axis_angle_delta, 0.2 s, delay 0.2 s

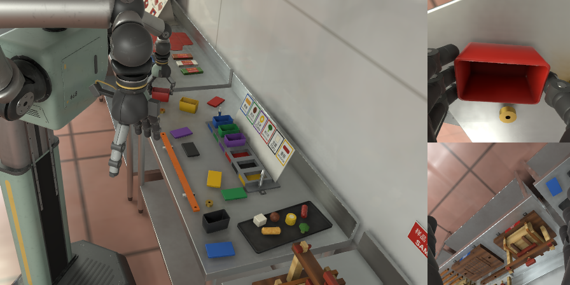R 456 -309 549, 0 0 -100, 0 100 0, 126, tips 0 -75 145, 23 74 147, 0 74 147, -23 74 147. L 55 746 60, 0 0 -100, 96 29 0, 81, tips 0 52 145, 23 -47 147, 0 -47 147, -23 -47 147. Base. Camera 797 -956 1101, -20 79 -58, 94 32 11

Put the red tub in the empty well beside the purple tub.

right position: 0.0 -0.1 0.0; rotation: 0.99 0.10 0.01 0.1
left position: 6.2 -3.3 5.3; rotation: 0.02 0.04 1.00 2.3; gripper: 6.6; thumb: 0.0 -1.0 0.0; index: 0.0 0.7 0.0; middle: 0.0 0.7 0.0; ring: 0.0 0.7 0.0
base: 0.0 0.0 0.0
